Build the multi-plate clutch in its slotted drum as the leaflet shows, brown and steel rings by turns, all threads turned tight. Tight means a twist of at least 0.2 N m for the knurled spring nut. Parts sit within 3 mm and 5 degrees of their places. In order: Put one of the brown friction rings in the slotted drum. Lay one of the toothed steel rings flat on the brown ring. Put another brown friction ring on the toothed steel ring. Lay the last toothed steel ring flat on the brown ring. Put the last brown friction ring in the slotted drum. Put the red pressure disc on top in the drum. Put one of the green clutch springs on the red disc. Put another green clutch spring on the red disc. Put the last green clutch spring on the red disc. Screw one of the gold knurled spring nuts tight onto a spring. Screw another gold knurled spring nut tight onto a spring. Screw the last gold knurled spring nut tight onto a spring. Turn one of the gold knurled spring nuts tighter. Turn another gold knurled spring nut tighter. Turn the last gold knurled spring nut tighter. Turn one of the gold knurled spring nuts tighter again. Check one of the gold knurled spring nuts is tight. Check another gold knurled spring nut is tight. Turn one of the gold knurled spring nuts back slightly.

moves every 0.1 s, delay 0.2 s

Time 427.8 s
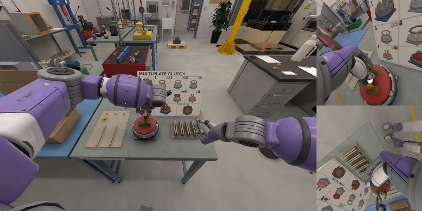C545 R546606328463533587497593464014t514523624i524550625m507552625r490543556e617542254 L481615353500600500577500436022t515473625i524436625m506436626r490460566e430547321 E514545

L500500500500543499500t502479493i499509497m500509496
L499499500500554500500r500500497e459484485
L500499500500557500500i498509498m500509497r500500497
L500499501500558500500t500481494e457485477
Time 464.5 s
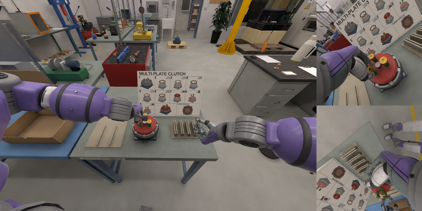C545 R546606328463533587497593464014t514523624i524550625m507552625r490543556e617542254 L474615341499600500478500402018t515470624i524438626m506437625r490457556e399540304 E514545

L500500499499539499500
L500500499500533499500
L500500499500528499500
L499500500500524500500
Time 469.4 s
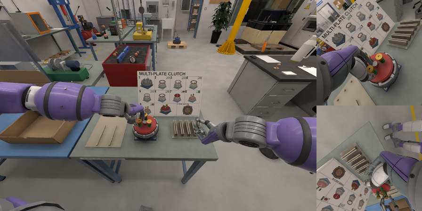C545 R546606328463533587497593464014t514523624i524550625m507552625r490543556e617542254 L474615341499600499460499408028t515475624i524432626m506432625r490460566e395540301 E514545

L500502500500441501500
L501500500500441501500e548517527
L501500498500448501500
L500500498499470502500
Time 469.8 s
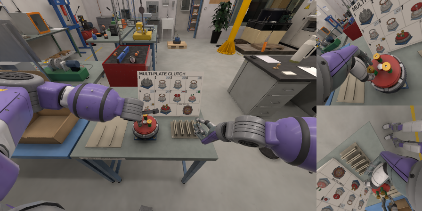C545 R546606328463533587497593464014t514523624i524550625m507552625r490543556e617542254 L474615342501600500539500408028t515475624i524432626m506432625r490460566e411546313 E514545

L500500499499488501500
hold
hold
Lt500496500i499506500m500504500
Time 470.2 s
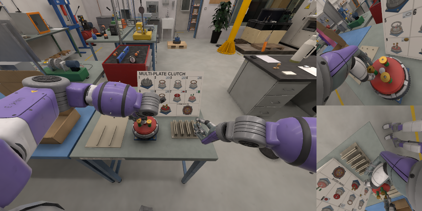C545 R546606328463533587497593464014t514523624i524550625m507552625r490543556e617542254 L474615341500600500578500437028t515475624i524432626m506432625r490460566e421550317 E514545

Lt500495500i499507500m500505500
Lt500495500i500507499m500505500
L500500500500501500500t499500500i500502499m500505500
Lt500493498i499506498m500503498r500500499
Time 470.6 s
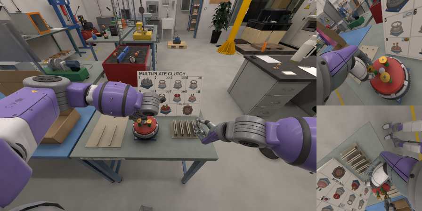C545 R546606328463533587497593464014t514523624i524550625m507552625r490543556e617542254 L474615341500600500578500437022t515472625i524435626m506435625r490460566e421550317 E514545

L500500499500505500500t501485495i498509497m500505497r500500497
L500501500500523500500m500505497
L500500500500543500500r500500497e470484488
L500500500500555500500r500500497
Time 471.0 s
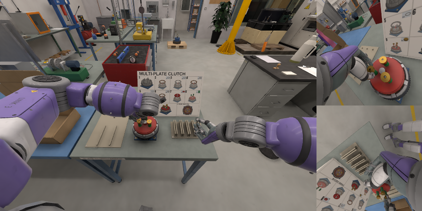C545 R546606328463533587497593464014t514523624i524550625m507552625r490543556e617542254 L474615341500600500576500435019t516471624i524437626m506436625r490460565e421550317 E514545

L500500500499557500500t502485496i499510498m500506498
L500500500499559500500t502483495i499511497m500507497r500500497e455483468
L500500500500559499500t502481494m500508497
L500500499500555499500r500499497
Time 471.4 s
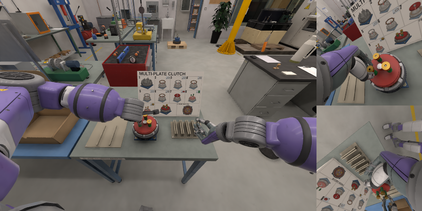C545 R546606328463532587497593464014t514523624i524550625m507552625r490543556e617542254 L474615341499600499517500402019t515470624i524437626m506436625r490460561e407544310 E514545

L500500499499553499500e481482482
L500500499499544499500i498511496r500499498
L500500500500535499500e499481500
L500500500500529499500t503481494r500499499
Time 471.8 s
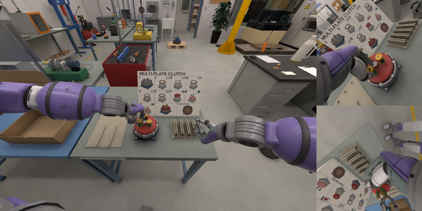C545 R546606328463533587497593464014t514523624i524550625m507552625r490543556e617542254 L474615341498600500442499419018t515470624i524438626m506436625r490459558e394538300 E514545

L500500500500527500500
L500500500500526500500e506494506
L500500500500528500500e503507504
L500500500499529500500e502518503
